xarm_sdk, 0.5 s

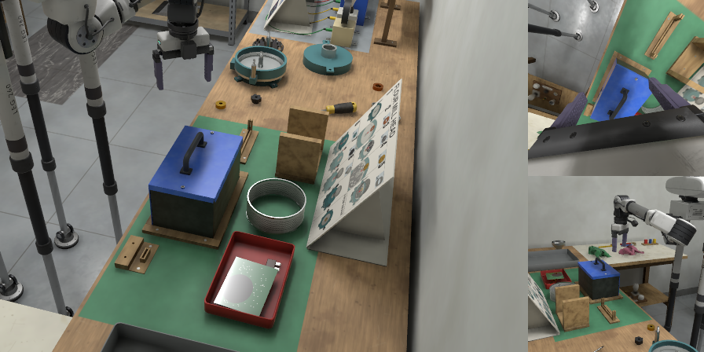R 545 16 284, 0 -1 -100, 61 79 -1, 110. Base. Camera 1191 -964 967, -30 71 -64, 90 44 7
arm.set_servo_cartesian([545.2, 16.3, 284.2, -179.6, 0.2, 142.3])
arm.set_gripper_position(850)
base.move(0.0, 0.0, 0.0)

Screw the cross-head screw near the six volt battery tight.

finish()
